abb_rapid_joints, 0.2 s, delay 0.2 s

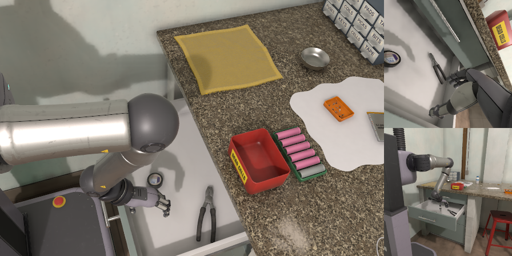R joints 96 11 11 125 16 72 -14, 346 -160 656, 5 -10 -99, 97 -22 7, 69, tips 12 -1 105, 18 80 105, 4 80 105, -11 80 102. Torso joints 714. Camera 269 -526 1524, 25 53 -81, 94 -34 7
MoveAbsJ [96.1,11.0,10.9,125.4,15.7,72.3,-14.0], vmax, fine, tool0;
g_MoveTo 68.9;
Set_thumb [12.3,-1.4,104.7];
Set_index [17.6,80.4,105.3];
Set_middle [3.6,79.8,105.5];
Set_ring [-11.0,80.3,102.2];
Set_torso [714.3];

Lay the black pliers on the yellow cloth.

MoveAbsJ [95.9,13.8,11.5,100.7,25.6,47.4,-19.0], vmax, fine, tool0;
Set_index [17.6,80.6,105.3];
Set_middle [3.7,80.0,105.4];
Set_ring [-10.9,80.5,102.2];
